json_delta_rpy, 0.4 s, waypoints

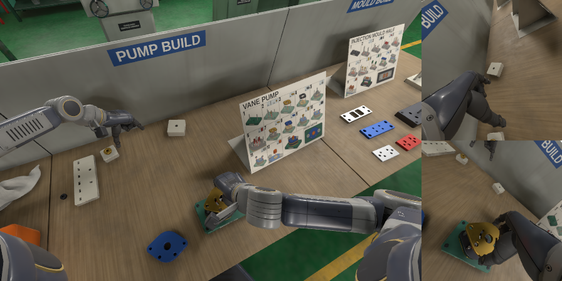R 321 -39 123, -1 1 -100, 90 44 0, 58, tips 15 -3 124, 16 94 125, 6 45 63, -10 43 56, -22 42 50. L 543 300 154, 0 0 -100, -77 64 0, 64, tips 15 8 124, 15 -100 125, 6 -43 74, -10 -40 66, -21 -39 59. Base. Head 0 53. Camera 108 1 705, 60 0 -80, 0 -100 0

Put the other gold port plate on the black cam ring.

{"right": {"position": {"x": -0.4, "y": -1.1, "z": -3.0}, "rotation": {"roll": 0.5, "pitch": 0.1, "yaw": -1.0}, "grip": 0.45, "thumb": {"thumb_x": 0.8, "thumb_y": 30.0, "thumb_z": 0.0}, "index": {"index_x": 1.4, "index_y": -30.4, "index_z": -1.1}, "middle": {"middle_x": 0.0, "middle_y": 0.0, "middle_z": -0.1}, "ring": {"ring_x": -0.3, "ring_y": -0.6, "ring_z": 0.3}, "little": {"little_x": 0.4, "little_y": 0.0, "little_z": -0.1}}, "left": {"position": {"x": -0.2, "y": 0.1, "z": 0.1}, "thumb": {"thumb_x": 0.1, "thumb_y": -1.0, "thumb_z": 0.0}, "index": {"index_x": 0.1, "index_y": -0.2, "index_z": 0.0}, "middle": {"middle_x": 0.0, "middle_y": 0.0, "middle_z": 0.1}, "ring": {"ring_x": -0.1, "ring_y": 0.3, "ring_z": -0.4}, "little": {"little_x": -0.4, "little_y": 0.3, "little_z": 0.2}}}
